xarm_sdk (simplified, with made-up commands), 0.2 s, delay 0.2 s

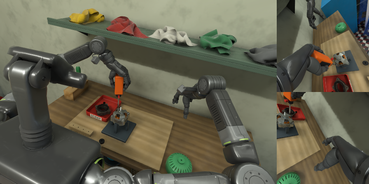R 497 -323 255, 0 0 -100, 82 57 0, 91, tips 15 -6 124, 23 100 126, 6 100 125, -10 41 66, -22 39 60. L 483 -4 275, 2 3 -100, -26 97 2, 37, tips 15 -23 124, 21 -77 125, 4 -73 125, -12 -69 121, -28 -72 109. Base. Camera -126 -300 711, 79 24 -56, 36 -93 11
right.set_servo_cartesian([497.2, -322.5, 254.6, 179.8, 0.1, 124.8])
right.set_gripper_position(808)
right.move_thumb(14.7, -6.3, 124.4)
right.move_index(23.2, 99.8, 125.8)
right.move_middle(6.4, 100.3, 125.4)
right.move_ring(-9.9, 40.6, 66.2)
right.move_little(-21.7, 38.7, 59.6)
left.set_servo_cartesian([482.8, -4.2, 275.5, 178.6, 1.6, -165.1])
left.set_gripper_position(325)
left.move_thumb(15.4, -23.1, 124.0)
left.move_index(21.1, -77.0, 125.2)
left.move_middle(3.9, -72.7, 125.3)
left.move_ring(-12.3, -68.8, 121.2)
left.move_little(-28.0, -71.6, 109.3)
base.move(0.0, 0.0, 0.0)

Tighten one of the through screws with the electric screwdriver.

right.set_servo_cartesian([497.7, -322.6, 254.7, 179.9, 0.2, 124.8])
right.set_gripper_position(809)
right.move_thumb(14.6, -6.3, 124.4)
right.move_index(23.0, 99.1, 125.8)
right.move_middle(6.3, 100.5, 125.4)
right.move_ring(-9.9, 40.8, 65.7)
right.move_little(-21.5, 38.7, 59.6)
left.set_servo_cartesian([482.7, -3.9, 265.5, 178.1, 1.1, -165.2])
left.set_gripper_position(194)
left.move_thumb(19.8, -62.3, 107.9)
left.move_index(20.7, -56.1, 121.0)
left.move_middle(4.5, -58.9, 121.4)
left.move_ring(-11.9, -64.5, 120.1)
left.move_little(-27.9, -71.5, 109.3)
base.move(0.0, -0.1, 0.0)
